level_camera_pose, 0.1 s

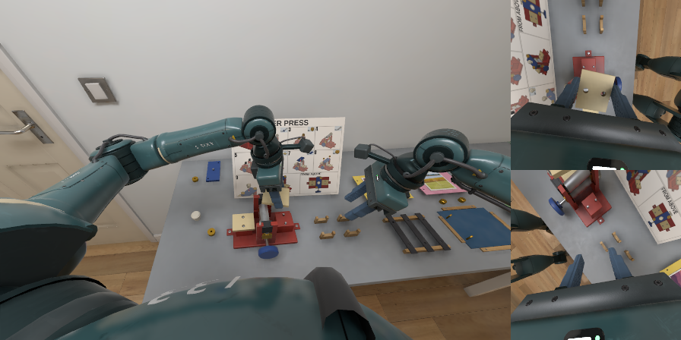R 238 386 270, -33 94 12, 32 -1 95, 46. L 63 389 311, 27 96 -4, -16 0 -99, 57. Base. Camera 599, 0 70 72, 100 0 0
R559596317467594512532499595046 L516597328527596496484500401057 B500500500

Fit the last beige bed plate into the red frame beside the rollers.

L526605329528596499495501400047
